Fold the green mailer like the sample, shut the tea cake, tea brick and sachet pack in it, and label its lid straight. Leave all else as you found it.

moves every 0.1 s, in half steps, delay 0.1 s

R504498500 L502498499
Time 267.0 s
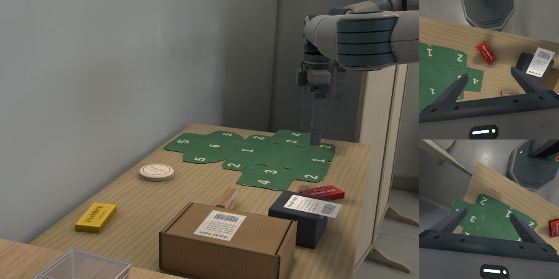C518 R604605672500600500499500400128e673525721 L568603572500600500499500400128e572530487

B501501497
B505505488
B511511475
B517516463
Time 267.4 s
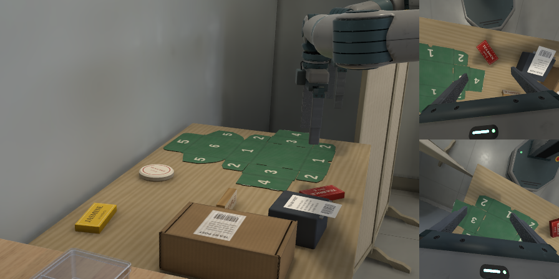C518 R607605674500600500496500400128e677525719 L567602575500600500495500400128e568530490

L498500494 B522520453
B526524444
B529526436
B532528430
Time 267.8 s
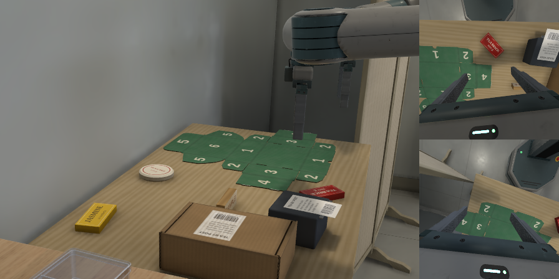C518 R616605677500600500479500402128e694525711 L560603586500600500479500402128e547530502

B534530426
R502498499 B535531424
B535530424
B534529427
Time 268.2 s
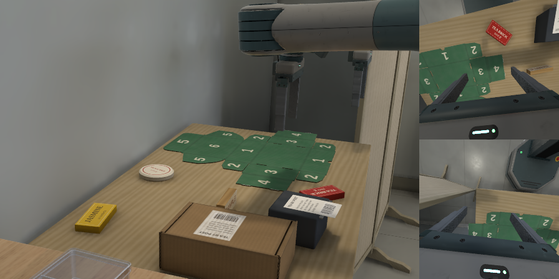C518 R629605680500600500460500408128e709525699 L556603602500600500460500408128e529530519

B531528431
B528525437
B525522445
B520519455
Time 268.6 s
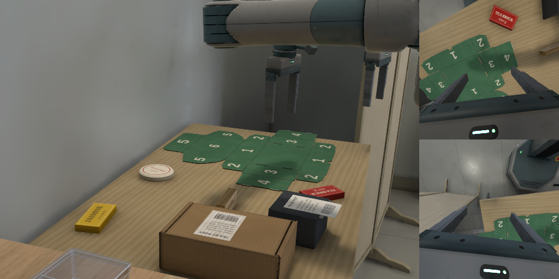C518 R642605680500600500442500418128e725525682 L555603619500600500442500418128e511530544

B515515466
B510509477
B505504489
hold
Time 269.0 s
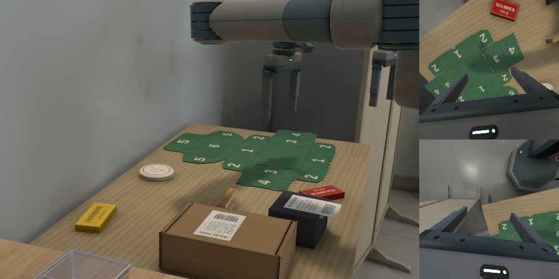C518 R648605679500600500435500424128e732525672 L555603626500600500435500424128e504530558

hold
hold
hold
hold
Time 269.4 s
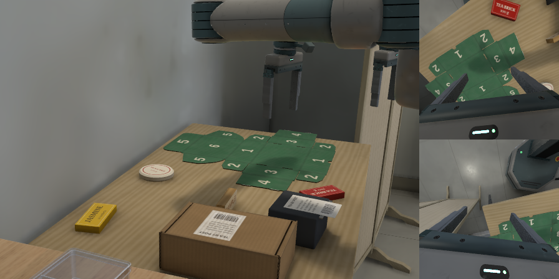C518 R648605679500600500435500424128e732526671 L555602626500600500435500424128e504530559

hold
hold
hold
R491502497500500500462 L503500498500494500460
R476506496499498498500e473642496 L506504498500490500460
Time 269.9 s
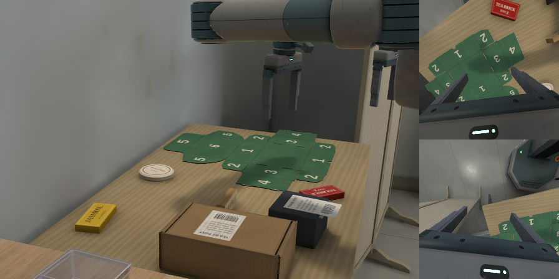C518 R648605679500600500435500424126e732528671 L555603626500600500435500424124e504530559

R462510496e455656500 L508508497500486500460
R456510498498498497500e439630509 L509508499500484500468
R455508496500498496500e437598512 L509508499500484500500
R450510497500496496500e426586515 L509508499500482500500
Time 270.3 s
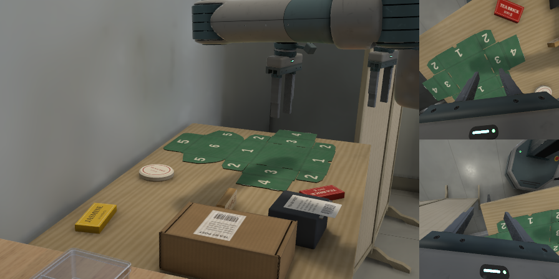C518 R643606679501600499435499424090e727547671 L556604626500600499440500420056e504531559

R427516495497496495500 L513514499500472500500
R401524495496494493500e370590527 L520520501500462500500
R380528494495494492500e356562539 L524524501500456500500
R372530497495492492500e352526543 L525526503502454499500
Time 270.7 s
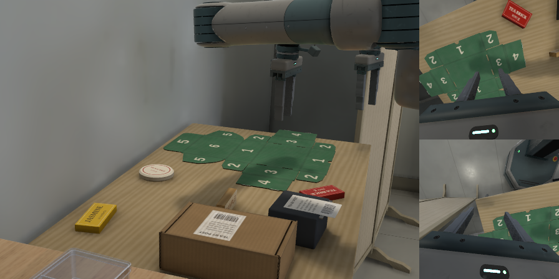C518 R630610679504600496437500422090e705564676 L559607627500600499456499410056e506534561

R372530497495492492500e359502544 L524526501503452501500
R374530496496492493500e363488539 L526524500501452502500
R374530496496494493500e365476535 L529524500500452500500
R374530496496494493500e365468530 L527526501500452500500
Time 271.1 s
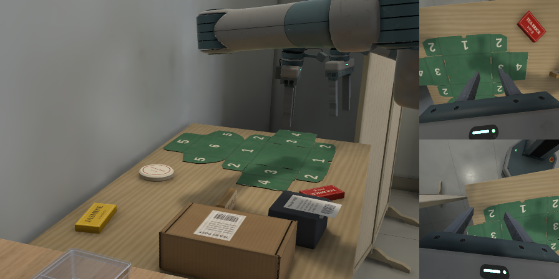C518 R608616678510599493441500419090e682564683 L563611627500600500482500402056e509538563

R374530496496494493500e363462524 L525526503500452500500
R374530496496494493500e362462515 L524526501500454500500
R372530497497494495500e358476501 L526526500502454499500
R374530496497494495500e354488487 L527526501503452501500
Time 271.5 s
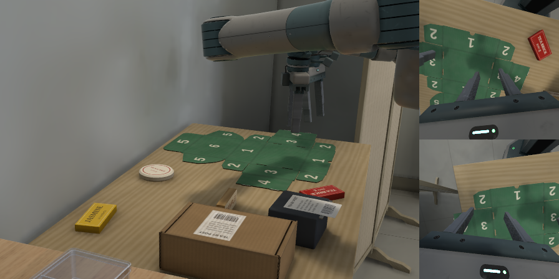C518 R587621678516598490444500417090e658558685 L567616628500600499509499400056e512543565

R374530496496492493500e352486477 L527526501501452502500
R374530496496492493500e350488466 L527524501500452500500
R372530497496492493500 L527524501500452500500
R374530496496494493500 L526526500500454500500
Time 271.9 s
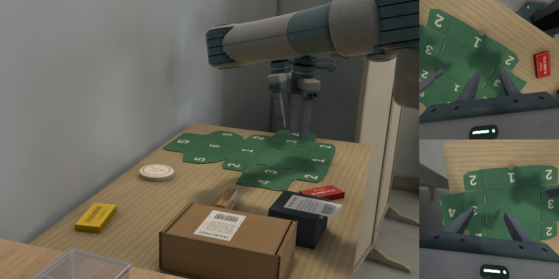C518 R568626678520597488447500415090e640556683 L571620629500600500533500406056e514546567

R378528496497494495500 L524524501500456500500
R387528495497494495500 L522522500500456500500
R417520494 L524522501502456499500
L525524503503454501500
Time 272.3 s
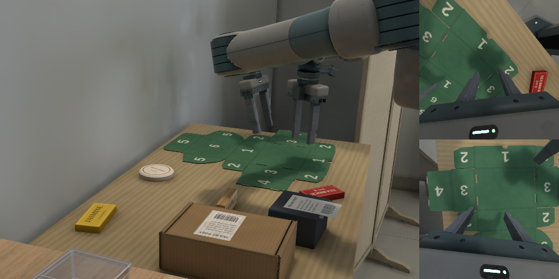C518 R545632678525596485450500413090e609555669 L576625629500600499559499419056e518552568

L527526501501454502500
L527526501501454502500
L528526503500452500500
L525526503500452500500
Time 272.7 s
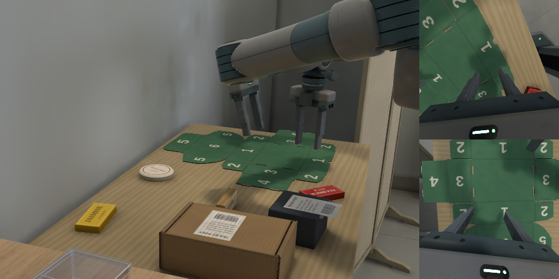C518 R542633677525596486451500413090e607554667 L579629630500600500576500435056e521556569

L524526501500452500500
L524524501500454500500
R501498497 L519518500502466499500
L512508500503480501500
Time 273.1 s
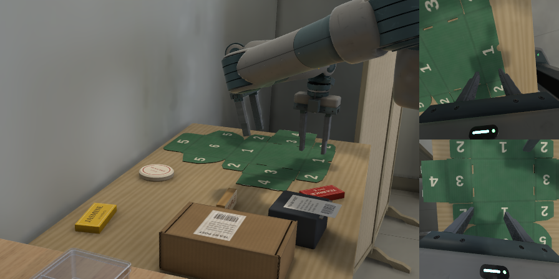C518 R542633677525596486451500413090e607555667 L584633631500600499591500459056e525561570

hold
hold
L501498497500500500500
hold
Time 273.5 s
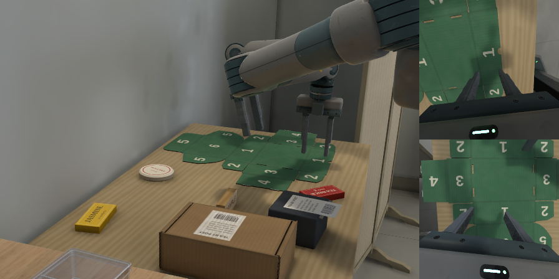C518 R542633678525596486451500413090e607555667 L585635631500600500594500467056e526563570

hold
hold
R501494494 L500496496
R503494493
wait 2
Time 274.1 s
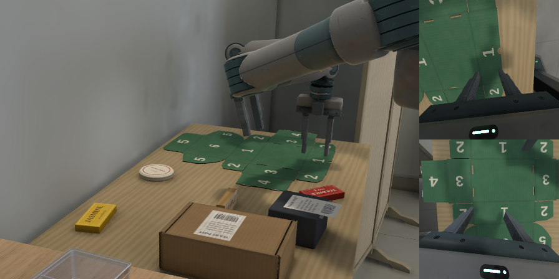C518 R542632677525596486451500413090e607555667 L585635631500600500594500467056e526563570

L501498497
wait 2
R501526497 L499522498
R500552500 L496546498500502500500
R500562500 L496554498
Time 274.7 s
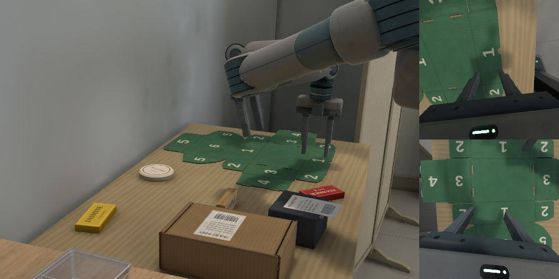C518 R542635677525596486451500413090e607555667 L585636631500600500594500467056e526563570

R500550500 L499546498
R501534497 L501532497
R502522496 L501520497
L501510497
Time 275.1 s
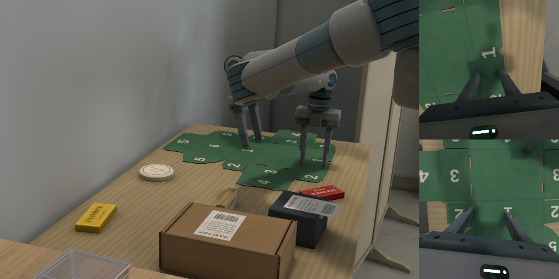C518 R542643677525596485451500413090e605559663 L585644631500600500594500466056e528568569

hold
hold
R501506494500504500500 L496506493500502500500
R502510492500506500500 L490510485500504500500
R501510487500510500500 L483510473500510500500
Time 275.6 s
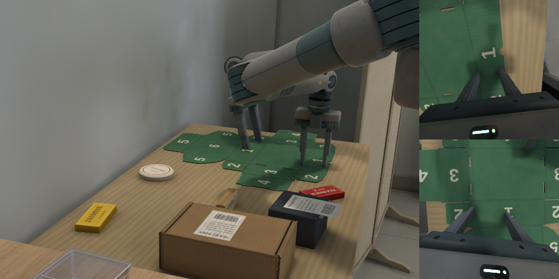C518 R542644677525596486450500413090e604559663 L585645631500600500594500466056e528568568

R501510480499514498500 L473510458498514501500
R503510475499520498500 L465510446498518501500
R504510469499524498500 L457510437498522501500
R504510466500526500500 L452510433498526501500
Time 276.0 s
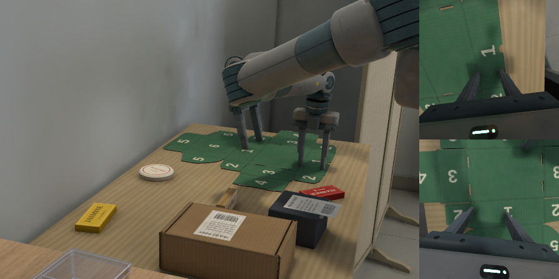C518 R542644676524596484445500416089e605559663 L582644627500600501592500460056e524568565

R507510462499528498500 L450510430497526502500
R506510461499526498500 L448510431498526501500
R506510461499526498500 L449510433498526501500
R507510462499524498500 L453510438497524502500
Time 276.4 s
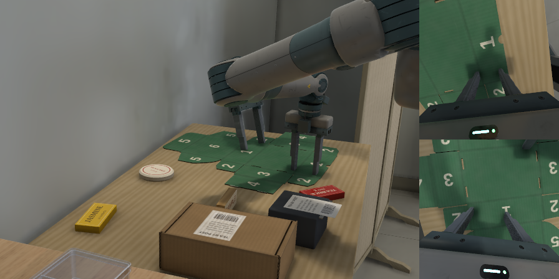C518 R542644671521596481434500425089e609561665 L575644617501600501585500448056e515566557

R506510465499520498500 L457510444497520502500
R508510471499516498500 L467510457497516502500
R506508477499512498500 L474506467498512501500
R505490482 L483490478
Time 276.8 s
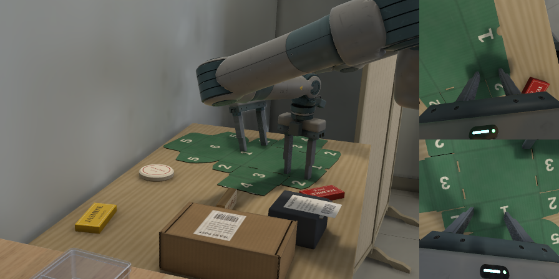C518 R542644667518596479425500434090e612563666 L568645609500600501578500438056e508564550

R504470488498502497500 L493470485499504503500
R505460492499492498500 L517460494503502505500
R502456496498482501500 L539460498505500508500
R505466497500474500500 L557468499508500509500
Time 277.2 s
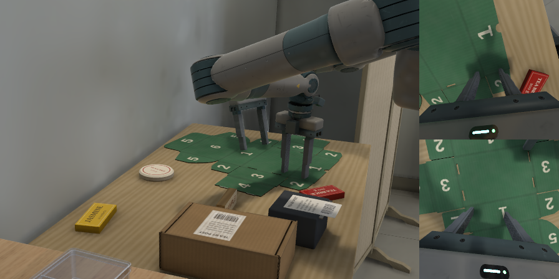C518 R542641665519596478424500435090e613562668 L567641606499600501576501435056e506562548

R503474498500472500500 L559474502508500509500
R500482500500480500500 L542484502
hold
L508496497
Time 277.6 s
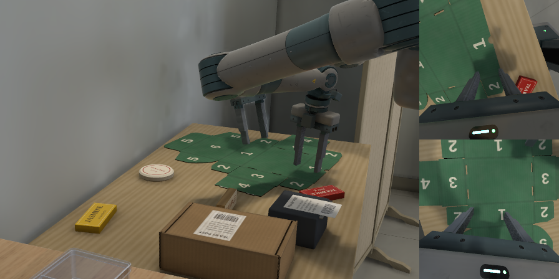C518 R543636665522596481434500425090e612560668 L576637607494600505576507435056e511562555

hold
hold
hold
R502502503500488500500 L512504526499488498500
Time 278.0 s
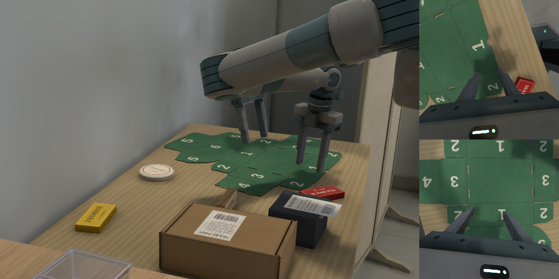C518 R543636665522596481435500424090e612559668 L576637607494600505576508435056e511562555

R502508511500476500500 L520510554497478495500
R504512517500468500500 L529514574496470493500
R505514518500466500500 L531514580496466493500
R503514519500466500500 L533514581496466493500
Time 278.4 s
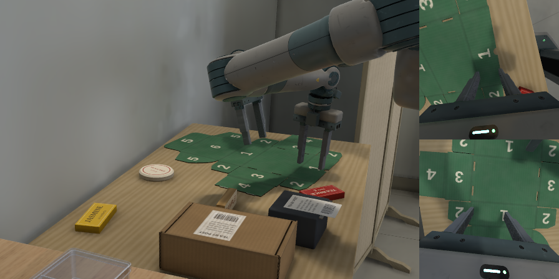C518 R543637667524596484445500416090e611559668 L579638615496600502583504445056e516563559

R504514517500468500500 L531514578497466492500
R503520512502478499500 L523520554
R502528506 L511528528501488497500
R500530500 L505530508
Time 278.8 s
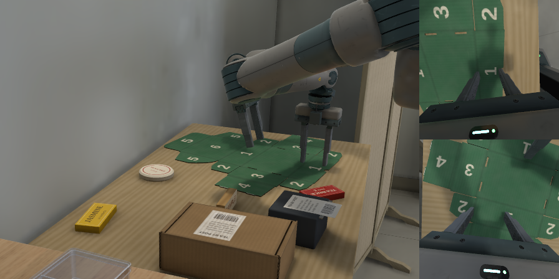C518 R543641670527596488460500408090e608559666 L584641627500600499592500460056e525566567

R501524497 L499526498
R500516496 L496516493
R501510494501504502500 L491510487500504500500
R499510491500510500500 L482510476500510500500
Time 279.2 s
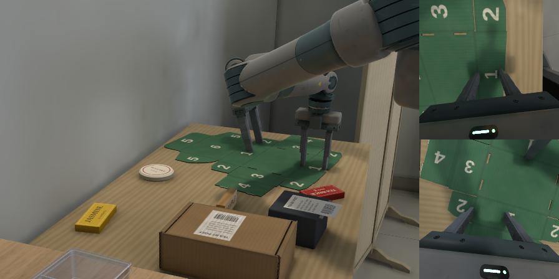C518 R543644670527596489460500408090e607560664 L584645628500600500592500460056e526568566

R500510488500516500500 L471510466498516501500
R500510486500522500500 L461510454498520501500
R500510481500526500500 L455510448498524501500
R501510480499528498500e507520493 L451510446498526501500
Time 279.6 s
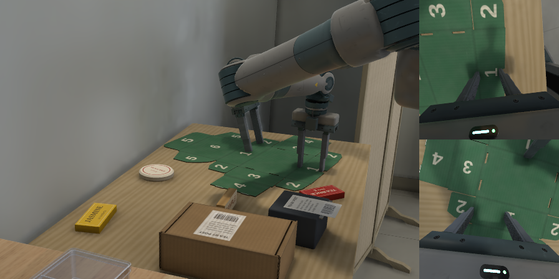C518 R543644669525596486452500412090e608561665 L580644623500600501587500451056e521567562

R503510479499528498500 L451510446498526501500
R503510479499526498500 L453510449498524501500
R503510479499524498500 L456510454497522502500
R504510481499518498500 L463510462498518504500
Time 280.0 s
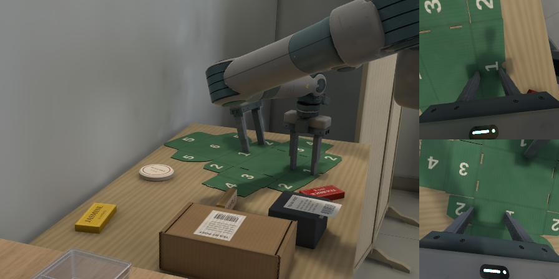C518 R542644667523596483441500419090e609562665 L574644617501600501581500441056e515566557

R505510485499514498500 L472510471497512502500
L481510479
L489510486498504501500
R505510492
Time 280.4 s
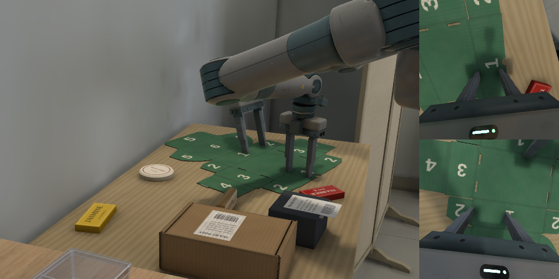C518 R542644666522596482436500423090e610563665 L570644613501600501577500436056e511564553

hold
hold
L497490492499498503500
L505472490502496506500
L526468478505496508500
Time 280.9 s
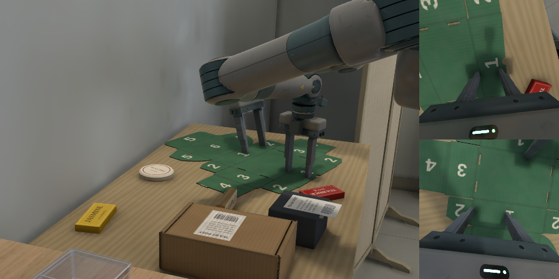C518 R542644665522596482436500423090e610563665 L570644612499600501577501436056e511564553

L546476468509498511500
R503510493500502500500 L540496469508500509500
L523508480
L507510493
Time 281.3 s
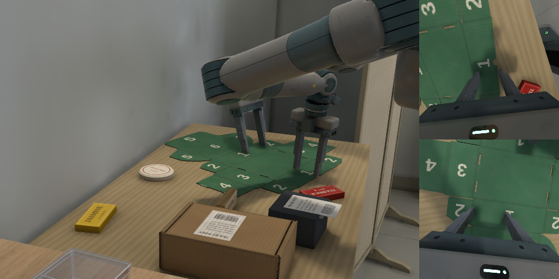C518 R542644665522596482436500423090e610563665 L576641608494600505577507437056e512564554

hold
hold
L501500497
L501500497
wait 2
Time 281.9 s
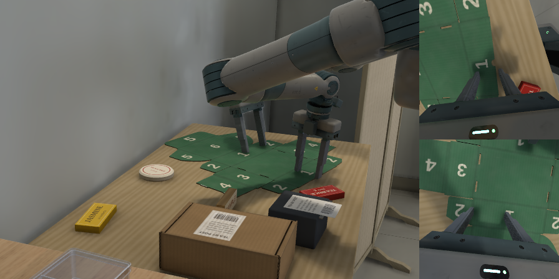C518 R542644665522596482436500423090e610563665 L576642608494600505577508437056e513565554

hold
L500500500
hold
L500500500
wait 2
R501510494499500498500 L499506498
R500510493499498498500 L498514501
L493514504
R498510494500498500500 L488508508
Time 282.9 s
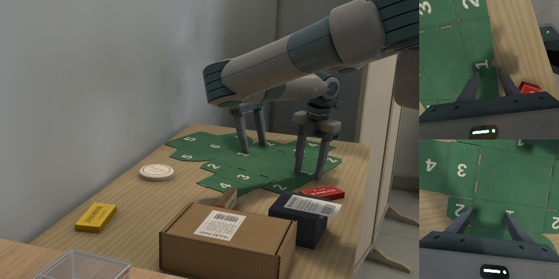C518 R542644665522596481436500423090e610563665 L576643608494600505577508437056e513566554

L487500509
L488496508501500502500
R500510493 L493484504503500505500
L493468504507500510500
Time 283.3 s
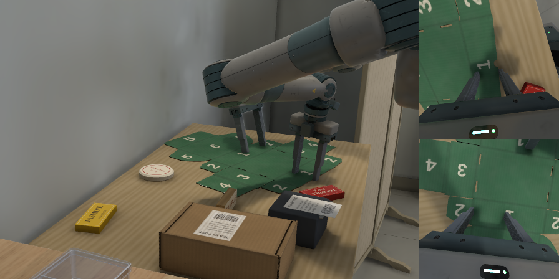C518 R542644666522596482436500423090e609563665 L574644609494600505577508437057e513565554

L493444504514500517500
L493424507522500526500
L488404510528500532500
L484392515531500537500e507434548
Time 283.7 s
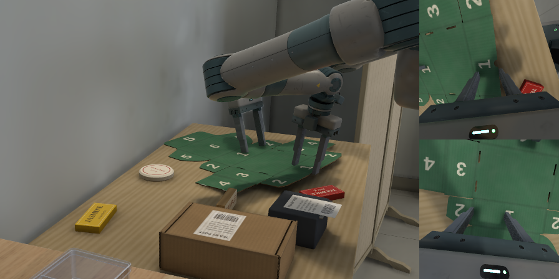C518 R542644666522596482436500423090e610563665 L574635610484598512576520438057e513560558

L475384521532500539500e510396563
L465382527531498537500e512358571
L458386534522500526500e501354549
L448394541
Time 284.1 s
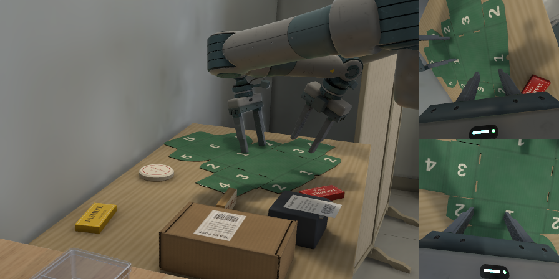C518 R542644666522596482436500423090e610563665 L570619613467590527570543443056e514547566

L434406550
L425416558
L419422562
L418428565
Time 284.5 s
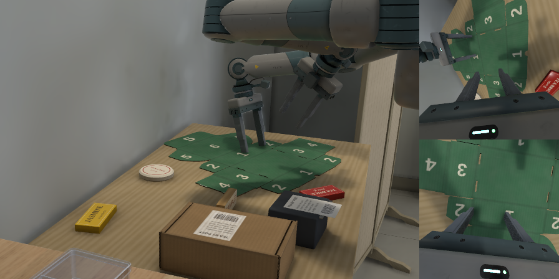C518 R542644666522596482436500423090e610563665 L559601622461587531567550445056e509526565

L415436567
L412444571
L409454573
L411464572
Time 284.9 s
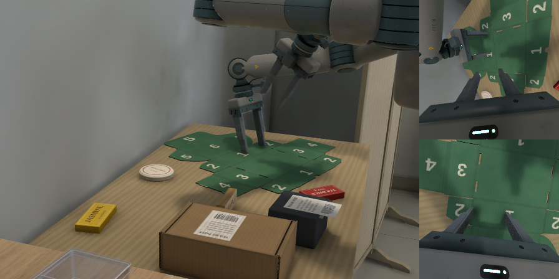C518 R542644666522596482436500423090e610563665 L546592632461587531567550445056e506520562

L434478550
L469490522
L520504483
L558516450
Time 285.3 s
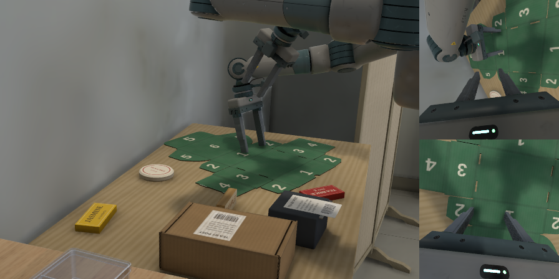C518 R542644666522596482436500423090e610563665 L535588641461587531567550445056e504517559

L583530430e514520517
L591542424e521528525
L590554425
R505504492499498498510 L585564428
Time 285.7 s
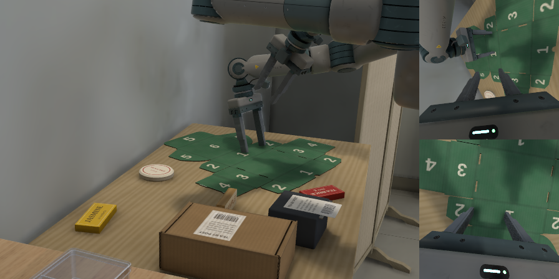C518 R542644666522596482436500423090e610563665 L546592632461586532567550445056e505519561

R510476486 L580574432
R519444478 L576582437
R538428466 L569592441
R556434450499500498500 L565598446
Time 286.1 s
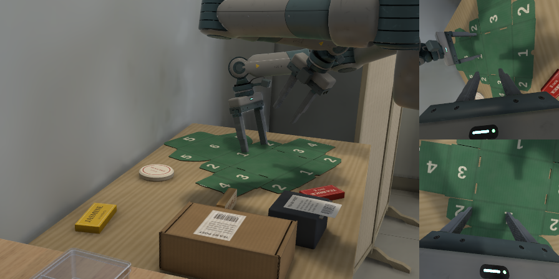C518 R543641664523596482437500422100e611562666 L559604622461586532567550445056e510529566

R572460434 L553606454
R578486428496500498500 L540614460
R571522433 L529620464
R558552443 L520616468e522578490
